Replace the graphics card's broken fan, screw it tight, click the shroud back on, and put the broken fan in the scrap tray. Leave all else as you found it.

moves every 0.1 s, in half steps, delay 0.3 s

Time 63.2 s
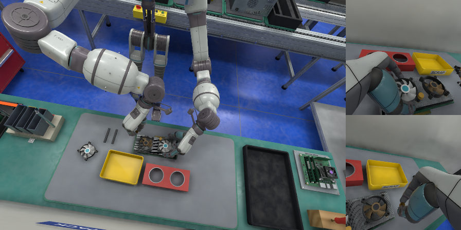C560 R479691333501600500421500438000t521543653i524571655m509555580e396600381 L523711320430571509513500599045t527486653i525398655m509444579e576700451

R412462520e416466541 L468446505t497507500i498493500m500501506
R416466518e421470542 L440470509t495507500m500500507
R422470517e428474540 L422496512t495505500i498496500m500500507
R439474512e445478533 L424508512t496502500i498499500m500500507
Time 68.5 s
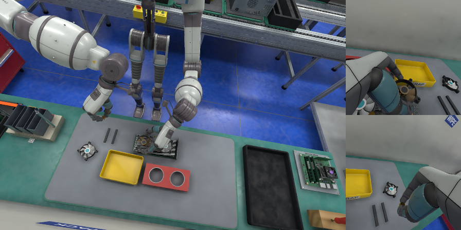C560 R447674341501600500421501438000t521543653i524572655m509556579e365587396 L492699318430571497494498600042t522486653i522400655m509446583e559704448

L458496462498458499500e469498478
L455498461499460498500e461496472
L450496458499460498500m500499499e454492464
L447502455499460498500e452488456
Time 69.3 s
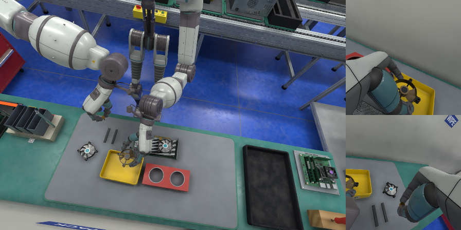C560 R447675341500600501421501438000t521543653i524572655m509556579e365587396 L475699301442572462444499583043t522486653i522400655m509444579e545701435

L488506489e495492483
hold
hold
hold
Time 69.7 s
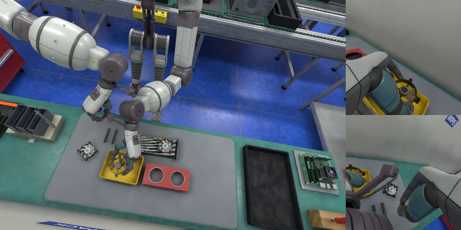C560 R447675341501600501421501438000t521543653i524572655m509556579e365587396 L468701293449572452432500573043t522486653i522400655m509444579e541698427

L501504498500494500500e499498498
L503512497500486500500e496498495
L503524497501478502500e495496491
L503534497500476500500e499494488
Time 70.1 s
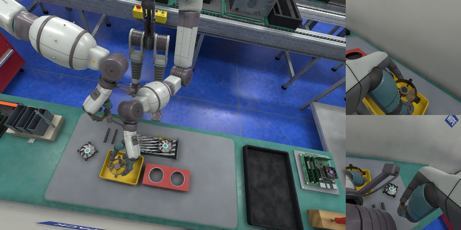C560 R447674341501600500421501438000t521543653i524572655m509556579e365587396 L468701293450572452431500572043t522486653i522400655m509444579e541698427

L503540497498482501500e511490482
L501546498500490500500e525490480
L502548499e534488480
L500538500e533486478
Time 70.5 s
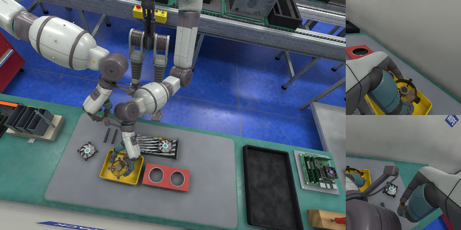C560 R447674341501600500421501438000t521543653i524572655m509556579e365587396 L469706292457572445421500562043t522486653i522400655m509444579e541696425

L500518500e523490485
L501510502e511496495
hold
hold
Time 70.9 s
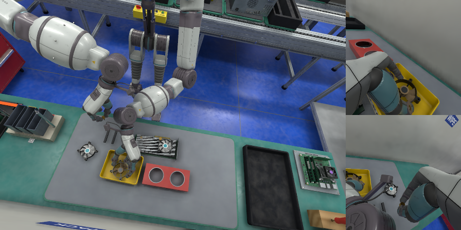C560 R447674341500600500421501438000t521543653i524572655m509556579e365587396 L469714291458571444420500560043t522486653i522400655m509444579e547694421

hold
hold
hold
hold
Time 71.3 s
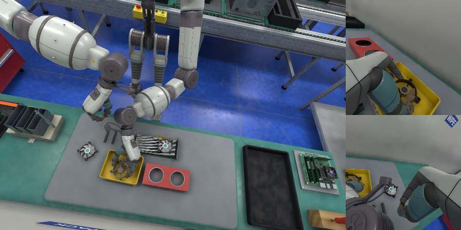C560 R447674341501600500421501438000t521543653i524572655m509556579e365587396 L469715292458572444420500560043t522486653i522400655m509444579e547694421

L500500500
L500504500
L500508500
L500508500
L500500500
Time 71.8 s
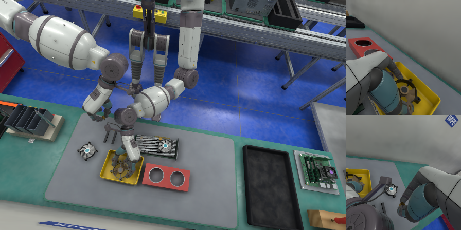C560 R447674341501600500421501438000t521543653i524572655m509556579e365587396 L469716292458572444420500560043t522486653i522400655m509444579e547694421

hold
hold
hold
hold
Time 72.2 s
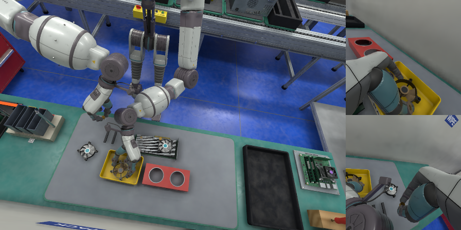C560 R447675341501600501421501438000t521543653i524572655m509556579e365587396 L469716292458572444420499560043t523486653i522400655m509444579e547694421

hold
Lt501484498i501515498
Lt500493500i500506500
Lt500501500i501500500
Li500499500
Lt500501500
Li500499500
Lt500502500i500498500
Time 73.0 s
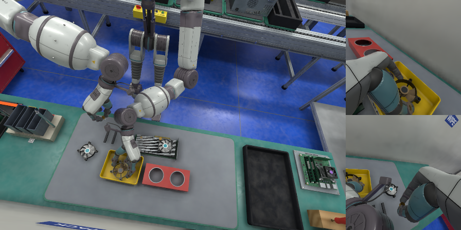C560 R447674341501600501421501438000t521543653i524572655m509556579e365587396 L469716292458572444420500560046t523487653i522398655m509444579e547694421

Lt500504500i500496500
hold
Li500498500
hold
Lt500499500i500501500
L500498500
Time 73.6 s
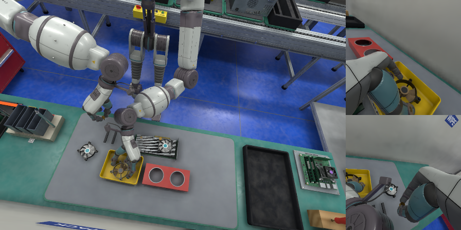C560 R447674341501600501421501438000t521543653i524572655m509556579e365587396 L469716292458572444420500560052t523491653i522394655m509444579e547694421

L500484500e511492488
L500466500i500499500m500501503e515488481
L500446500500504500500t499499500i500499500m500500507e515486479
Rt502513496 L497438503500508500500m500500507e515488481
L490446503500518500500m500500508e527486484
L483466505500530500500m500500506e537484485
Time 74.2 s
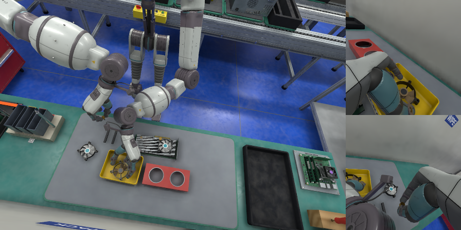C560 R447674341501600501421501438000t521543653i524572655m509556579e365587396 L469710292458572445420500560050t522490653i522394655m509445582e549692418

L481482506500536500500m500501506e549484488
L481492506500538500500e550482485
L481498506500540500500e550480485
L478496504501540502500e549476482
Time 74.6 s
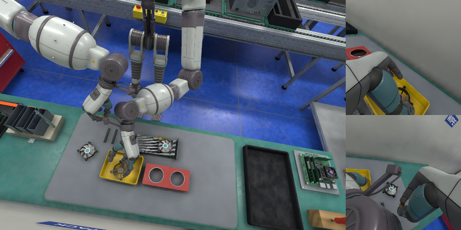C560 R447674341501600500421501438000t521543653i524572655m509556579e365587396 L466701293450572451430500571050t522490653i522394655m509445590e556689415

L478498504501540502500e548472478
L479500506501538502500e545468474
L481498506500538500500e542464471
L478496504500540500500
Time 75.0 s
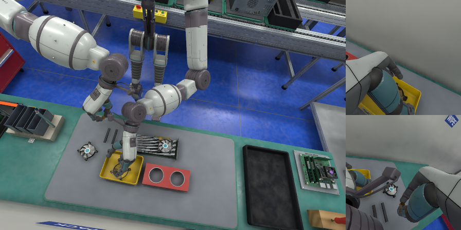C560 R447674341501600500421501438000t521543653i524572655m509556579e365587396 L461700294439572466452500587049t522490653i522394655m509446593e566685411

L478500504502540501500
L478500504502540501500
L478498504501540502500
L476498505501540502500
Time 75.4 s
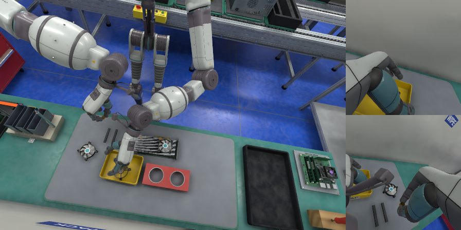C560 R447675341501600501421501438000t521543653i524572655m509556579e365587396 L456700297432572486480500598049t522490653i522394655m509446593e573677405

L476500505502538501500
L474498503502538499500
L476500503500540500500
L474500503500540500500
